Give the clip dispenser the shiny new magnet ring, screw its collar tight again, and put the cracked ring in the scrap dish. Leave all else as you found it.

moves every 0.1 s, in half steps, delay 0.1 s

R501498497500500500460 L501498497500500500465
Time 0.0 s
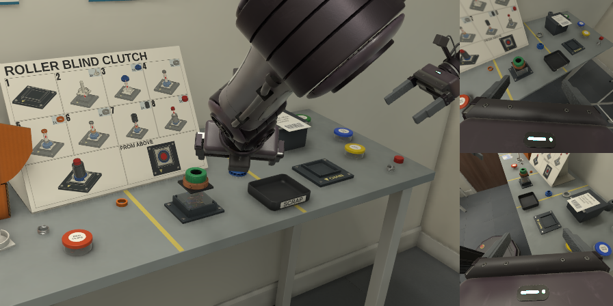C525 R606606544424561477471500596110e694502523 L511603461500563578600501500110e519519343

R494496492495506496460 L495494491495496498500
R484492483488514491460 L486486483486490496500
R471486472478526485500 L471476468477480494500
R459480461468538479463 L460466451466472491500
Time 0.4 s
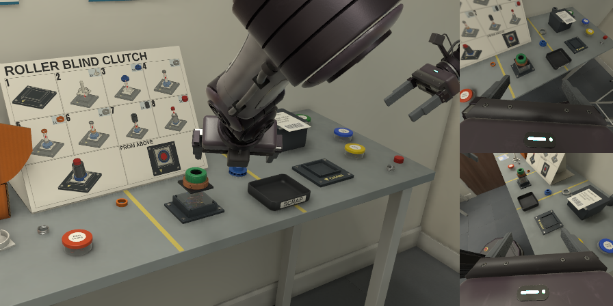C525 R604605542425563479479507597095e694501523 L509601459497568573600499505106e518517342

R452478453463546474500 L455460442460466490500
R448476450463550474500 L453458441459464490500
R446474450462554475500 L460464451465468494500
R446474450462556475500 L470474466476476497500
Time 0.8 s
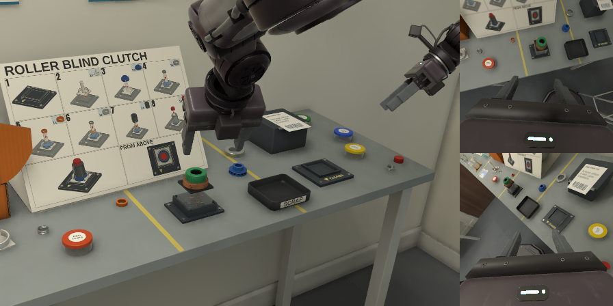C525 R594601534431571485512531594065e695499524 L501594449488585551596497528075e514508341

R448476450464558476500 L484486479486488499500
R447474451466560480500 L495494491494496501500
R448474450466560480500
R448474450469562480500 L504500498500500500500
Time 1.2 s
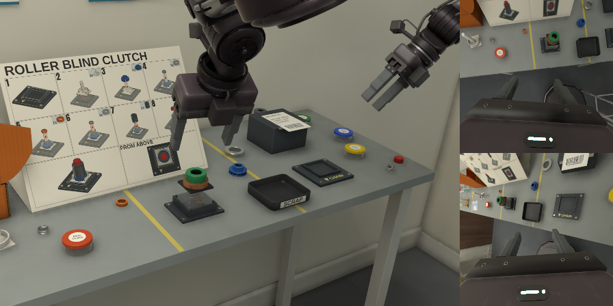C525 R581595522441580494560549563065e692506524 L496590444483591539592501539075e513508343

R447476451472564481500
R447476451473564483500
R447476451474566485500
R448476450476566485500
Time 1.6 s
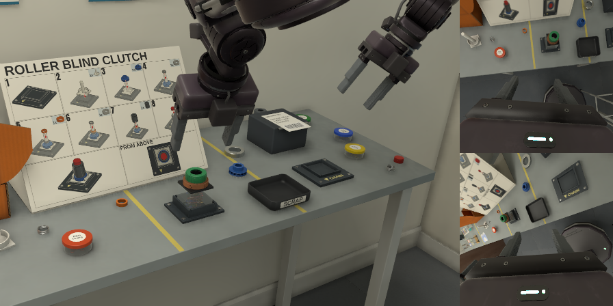C525 R569589511451587502586548515065e680523522 L496590444483591539592500539075e513508343

R452476453480564488500
R456478456481562490500e373536500
R462482464486552491500e381500519
R472484474493538495500e406470532
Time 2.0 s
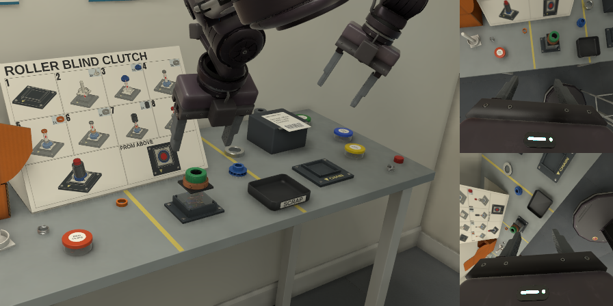C525 R557584501461592509586540467065e656537520 L496590444483591539592500539075e513508343

R488490486494524497500e443462533
Re475478518
R506500499
L504496500
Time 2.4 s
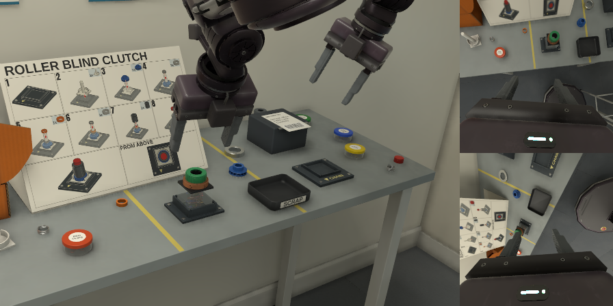C525 R554583498465593512581537454065e642531526 L496590444483591539592500539075e513508343

hold
hold
hold
R504498498
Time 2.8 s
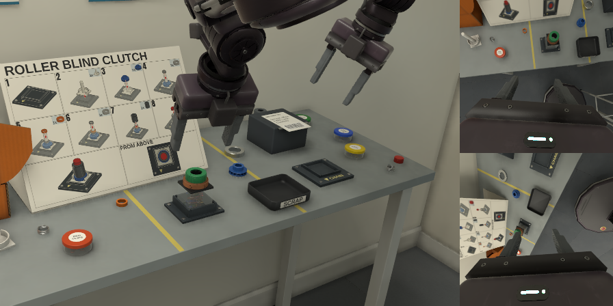C525 R555583498465593512581537454065e642531526 L496590444483591539592500539075e513508343

hold
hold
hold
hold
B502503498
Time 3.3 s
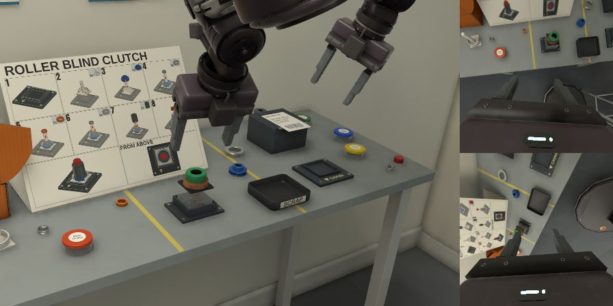C525 R555583498465593511581537454065e642531526 L496590444483590539592500539075e513508343

B509510493
B518521486
B526531480
B533539474
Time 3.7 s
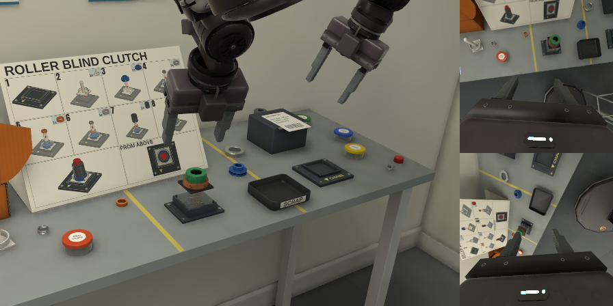C525 R551583499464593512579537452065e639531525 L491589447484590539593501536075e505508345

B538543471
B540545470
B538544470
B535540472
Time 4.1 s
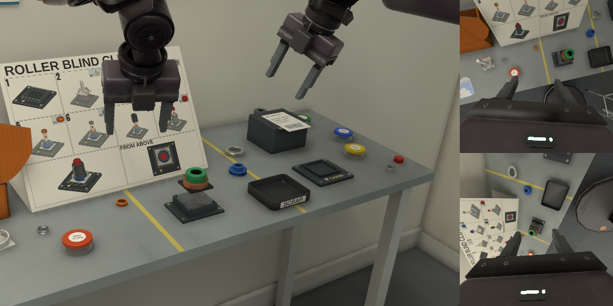C525 R531583503466593516575536445065e624531521 L466591456488591541596500528075e476508353

B529533477
B522525483
B513515490
hold
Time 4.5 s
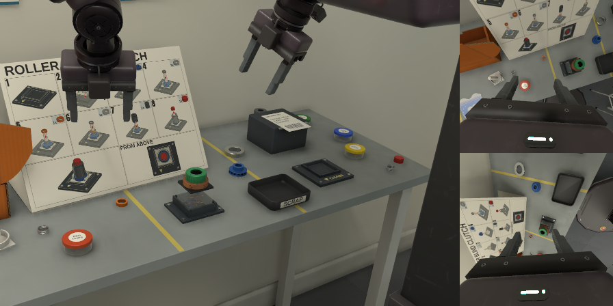C525 R519583507467593518571536440065e612531519 L451590465491591541598500521075e451508362

hold
B500500500
R502504499 L502502499
R494516501e491516500 L494518501e500520504
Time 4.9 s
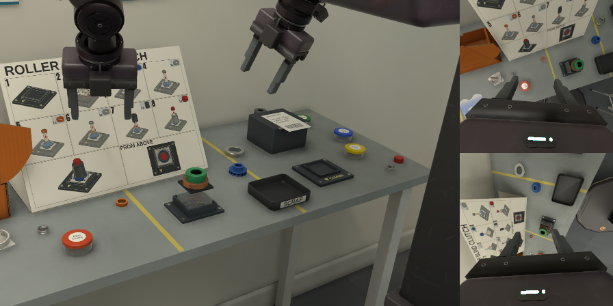C525 R520583507467593518571537440065e611531519 L453590465490590542598501521075e449508363

R493528499e494530501 L494532501e500536504
R499538498e500540500 L500540500e499544503
R504546498e504542498 L504546498e501546502
R506548499e504542498 L505544497e501546502
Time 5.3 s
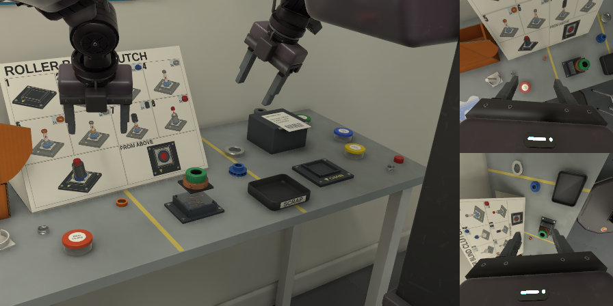C525 R518590507467593518571536440065e610537519 L451598465491591541598500521075e449514363

R506542499e502540499 L506538499e499546503
R504538500e498540501 L502536499e499544503
R502540499e498542501 L500542500e500546504
R500540500e498542501 L500542500e500546504
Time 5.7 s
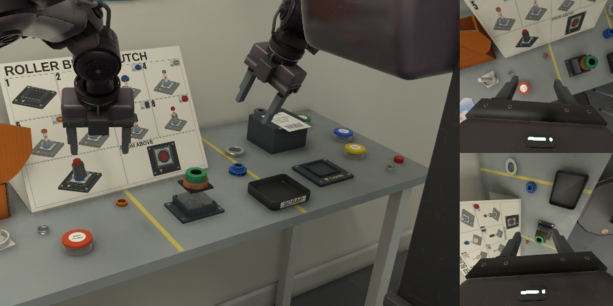C525 R519600507467593518571537440065e611546518 L451607465491591541598500521075e449523363

R502540499e498542501 L502538499e499544503
R504538500e498542501 L504536498e499544503
R504540500e500542500 L504540498e499546503
R502540499e498542501 L504540500e500546504
